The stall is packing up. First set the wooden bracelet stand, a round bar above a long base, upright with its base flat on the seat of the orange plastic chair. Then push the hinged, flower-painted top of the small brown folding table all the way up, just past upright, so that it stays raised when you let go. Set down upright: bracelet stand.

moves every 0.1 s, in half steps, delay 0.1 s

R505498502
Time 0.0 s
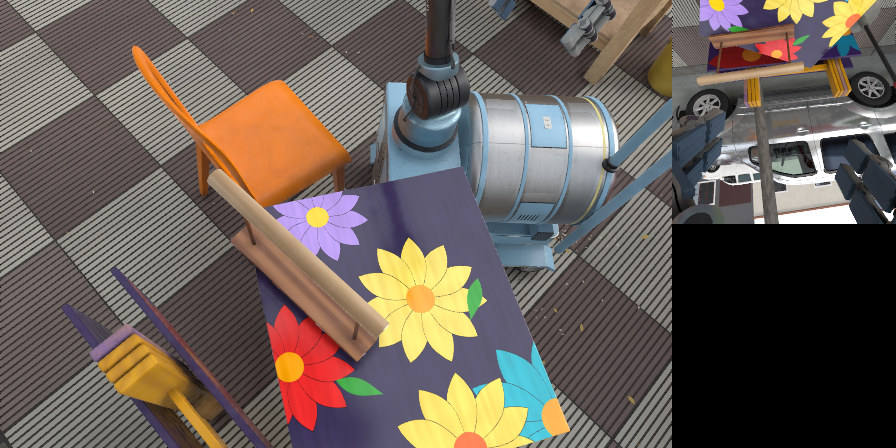C566 R574634388450563441554470422120

R494516492496502495500
R478538479491506489500
R459560470484510483500
R447572469480514478500
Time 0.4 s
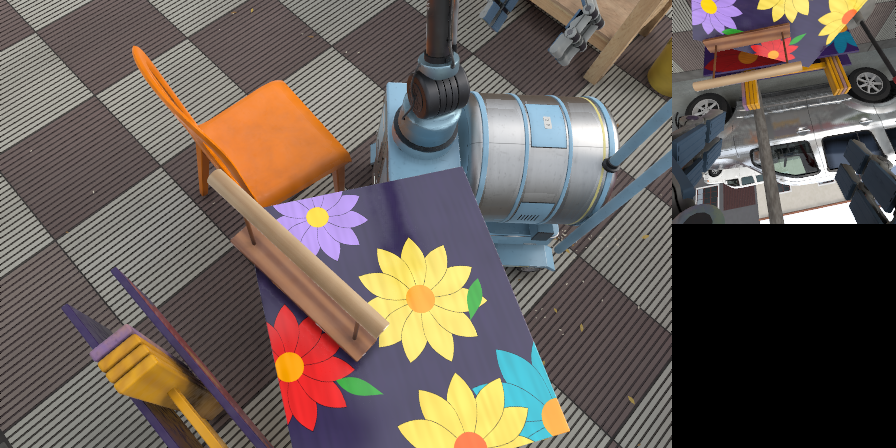C566 R569641384452562439549461422120

R437578475479516477500
R434576479478516475500
R433572486478514475500
R434568489479514477500
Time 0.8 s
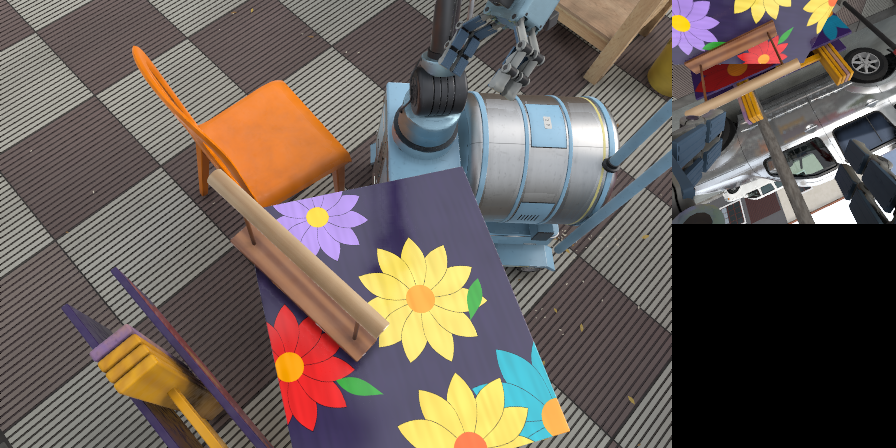C566 R556655380455561435534444425120

R438566492481512478500
R441562491483508477500
R442560493483506477500
R440560492484506474500
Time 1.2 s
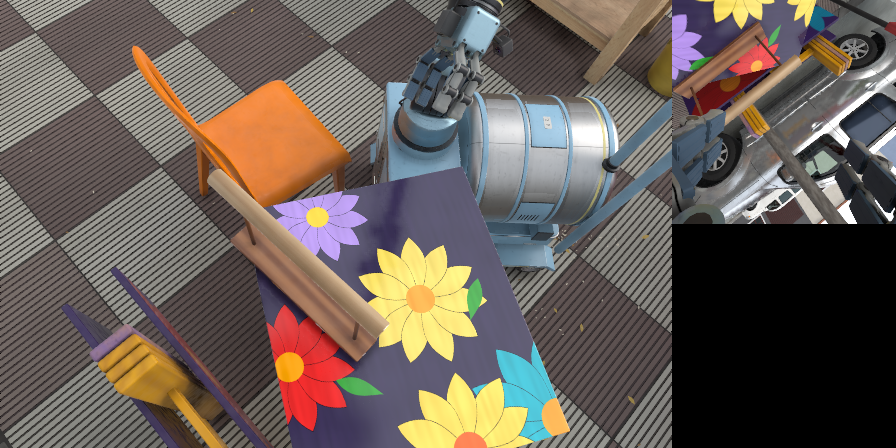C566 R540670378462559429516428432120

R437560490486506473500
R432562490485506471500
R429566492486508469500
R426570491487508466500
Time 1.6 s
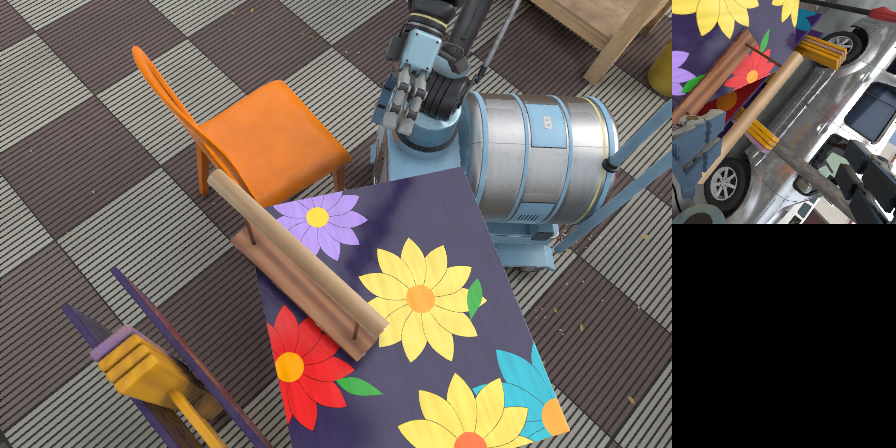C566 R527682376470558424500420440120

R425572489489508465500
R425572489490510467500
R426574486493510468500
R432576479494510472500
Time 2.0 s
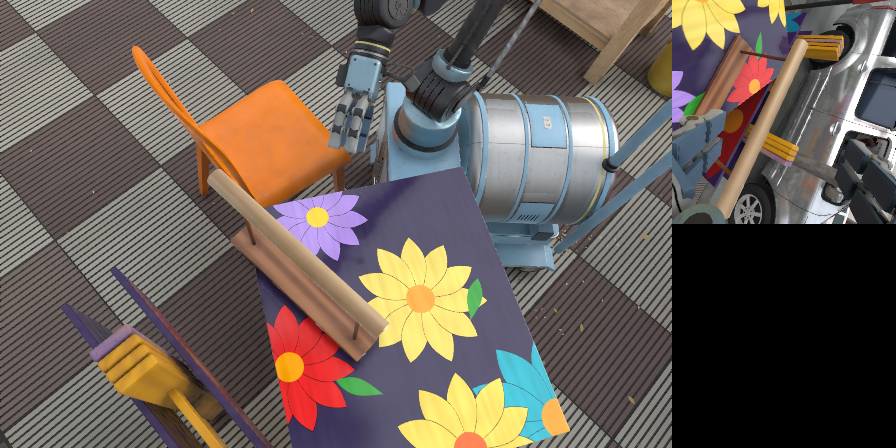C566 R508700374480557420473419448120

R436576469496508476500
R445574459497508479500
R454570450500506485500
R470558447500504489500
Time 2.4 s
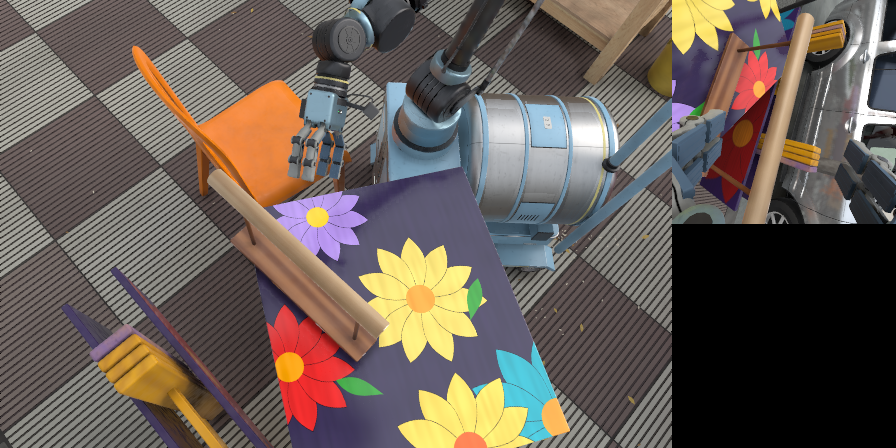C566 R497714367485557419459422453120

R484542453
R495526467
R502510484
hold
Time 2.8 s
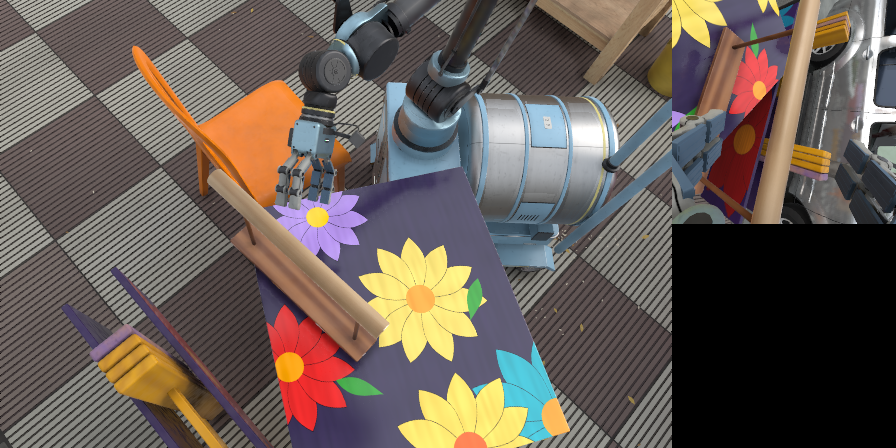C566 R493722359486557419456423453120

hold
hold
R502498499
hold
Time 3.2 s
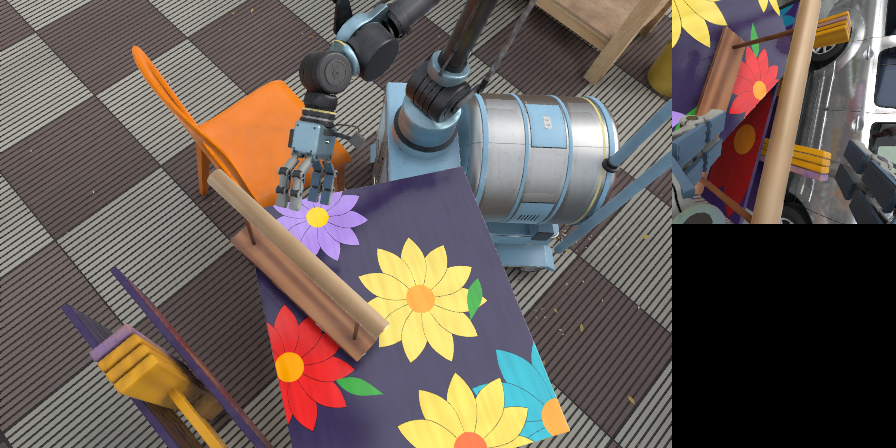C566 R493722359486557419456423453120

R504496498
hold
hold
hold
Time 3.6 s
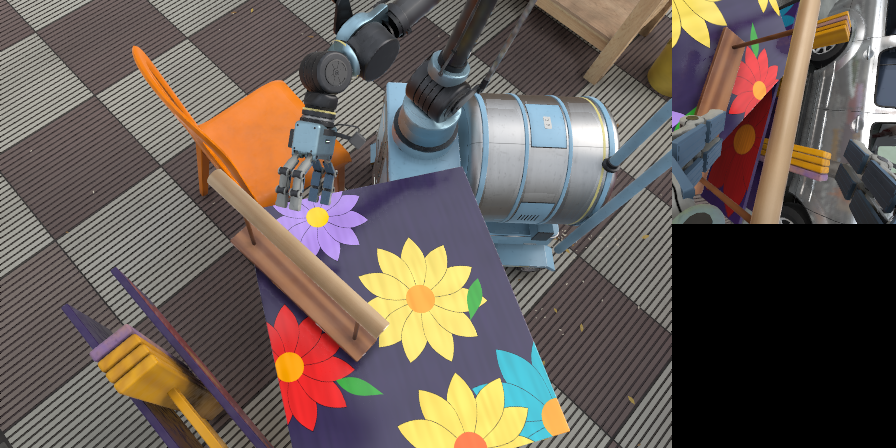C566 R493722359486557419456423453120

R496510480
R491524458
R487536445
R490538441
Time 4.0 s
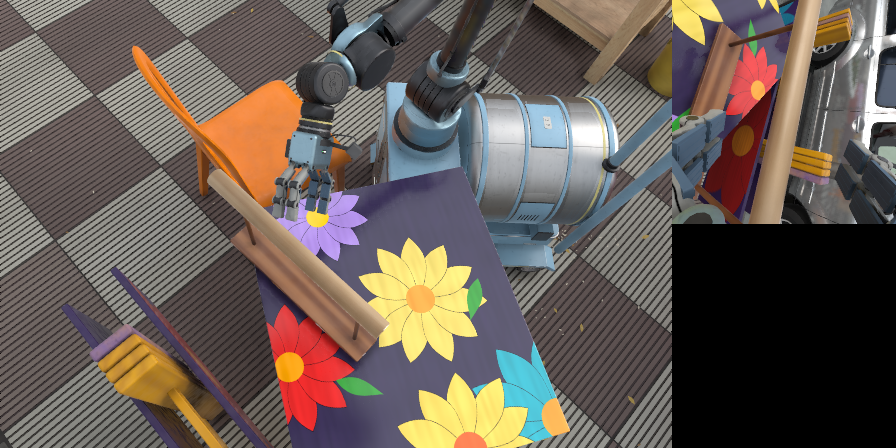C566 R491726353486557419456423453120

R488536442
R492534447
R495528459
R497520469
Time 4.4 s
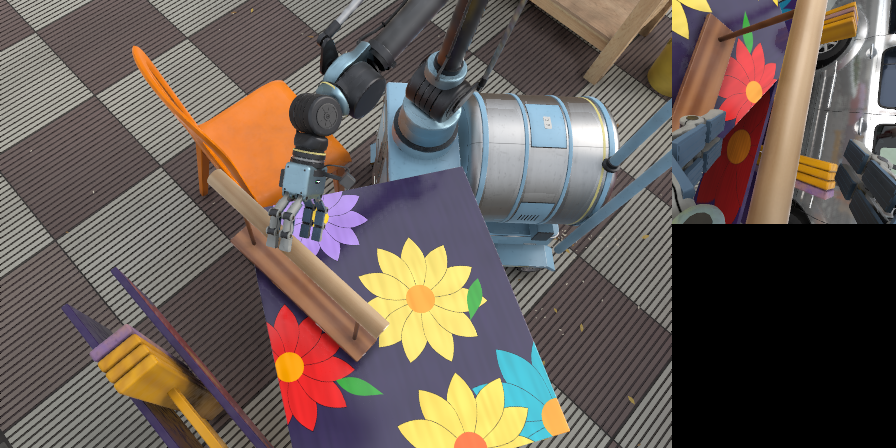C566 R488734341486557419456423453120

R500508485
hold
R504498500
hold
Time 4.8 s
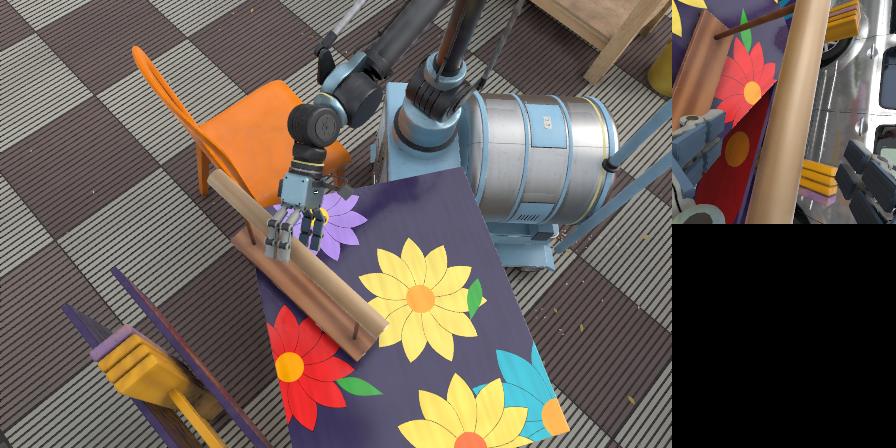C566 R488736339486557419456423453120

hold
hold
R502498499500502500460
R502498499500502500460
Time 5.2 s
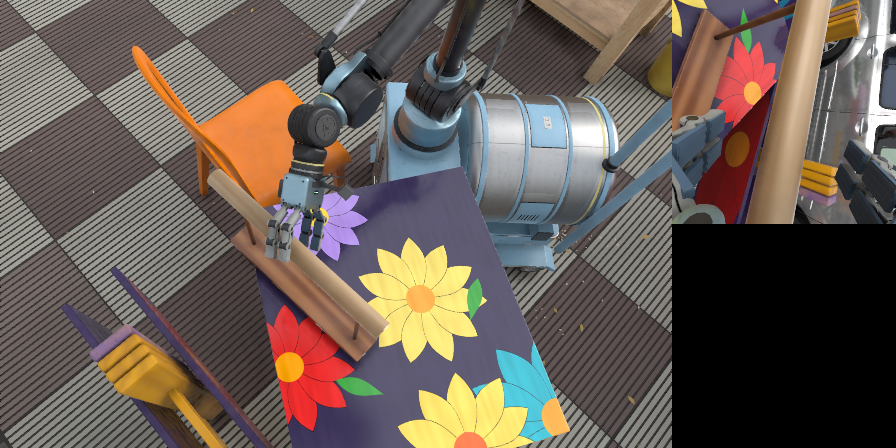C566 R488736339486557419456423453120

R503498501500500500460
R503498501500500500460
R502498499500500500460
R504498498500500500460
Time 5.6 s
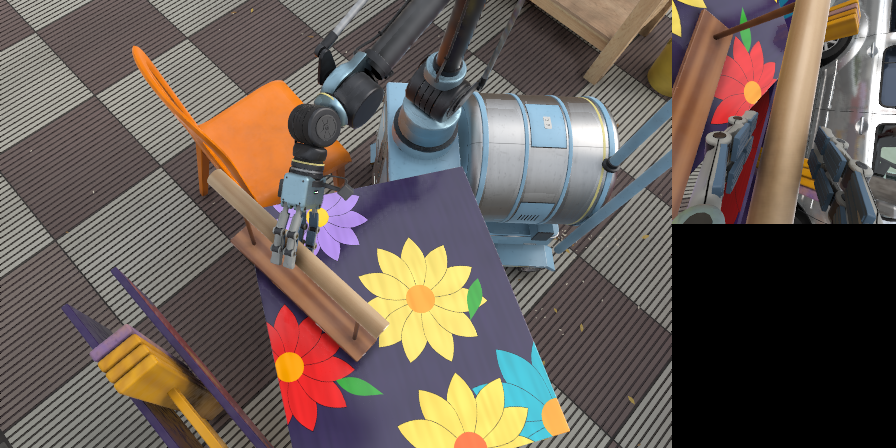C566 R488736339485557419456423454061

R504498498500500500460
R503498501500500500490
R502482504502500499490
R503458512502500499490
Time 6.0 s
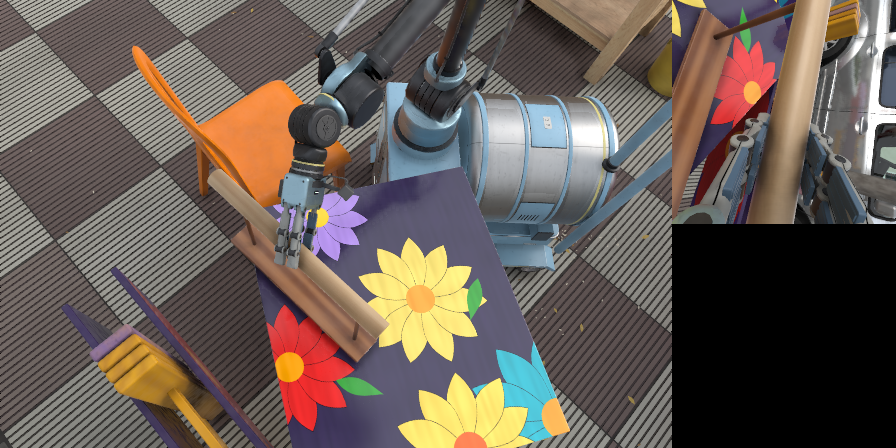C566 R488735339485558420456423453038

R507434530500502500500
R507418556498506501500
R508418577498508501500
R509430590498508501500
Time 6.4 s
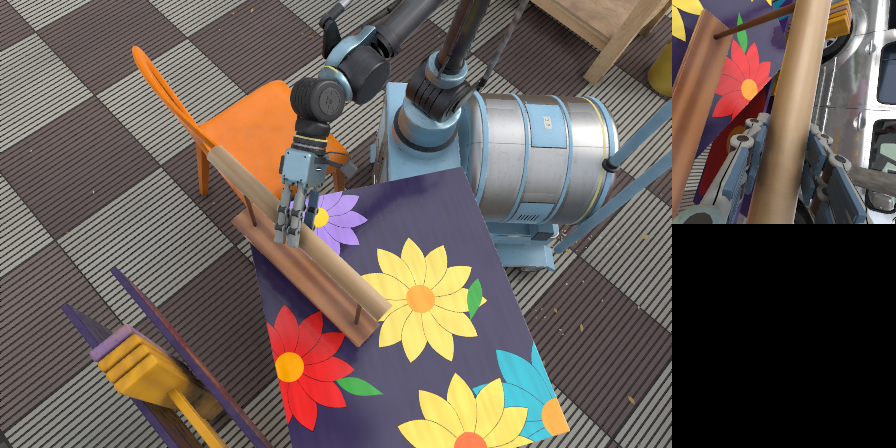C566 R489720350483558420454424454038

R507444600498508501500
R504452605498508501500
R503460608500508500500
R500468609500508500500
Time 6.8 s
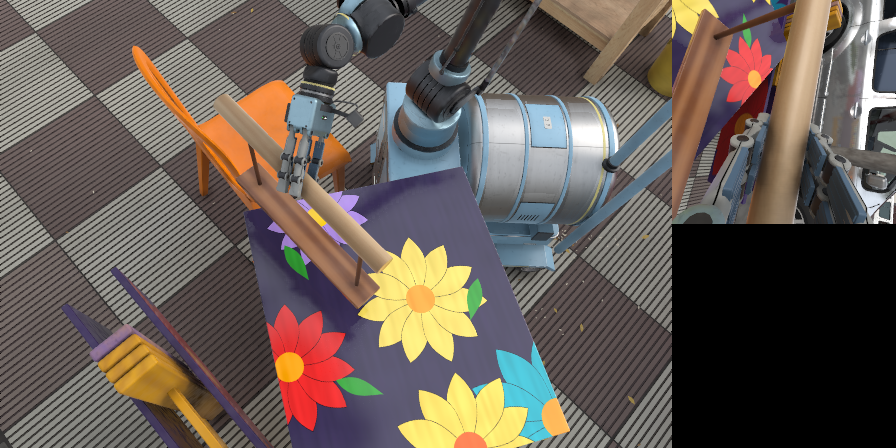C566 R490710371479558421452424457038

R496474611498508501500
R491480613499508503500
R486486613501508502500
R482494613
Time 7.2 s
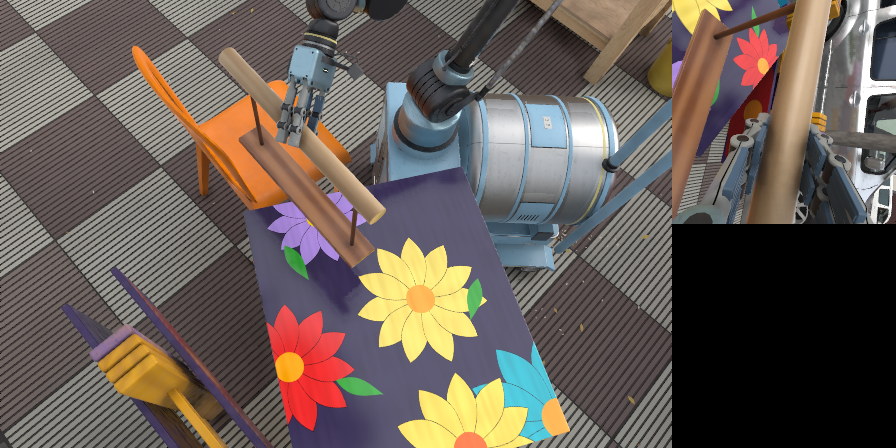C566 R488706395475558422450423459038

R477500613500504500500
R475508612500504500500
R469516609
R466524607501504502500
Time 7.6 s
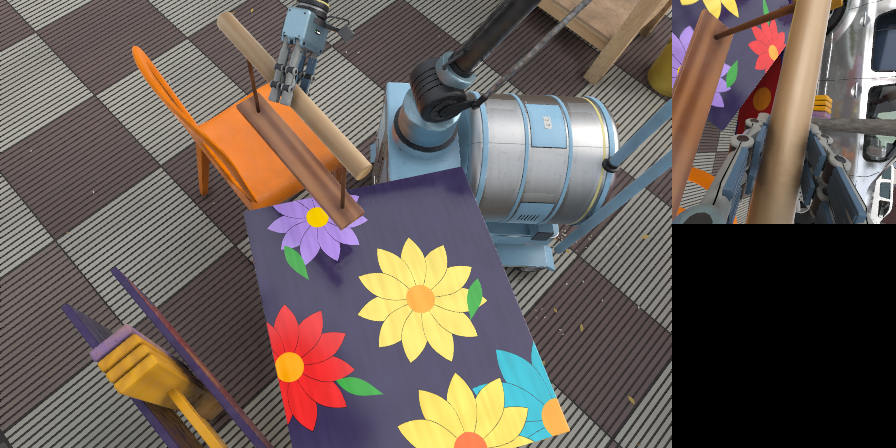C566 R483708418474557422449424461038

R463530606501504502500
R464538603
R463544599
R461550596502504499500
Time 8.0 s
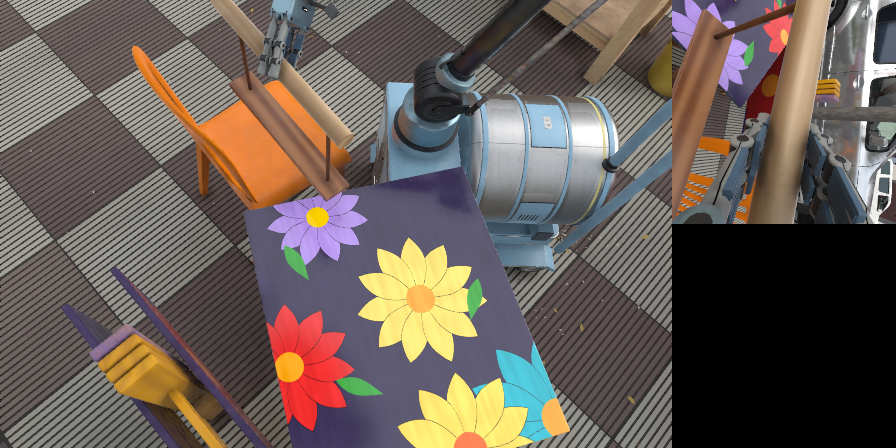C566 R476715437473557423449423461038

R459558592
R460564589
R461568585501504502500
R464572581
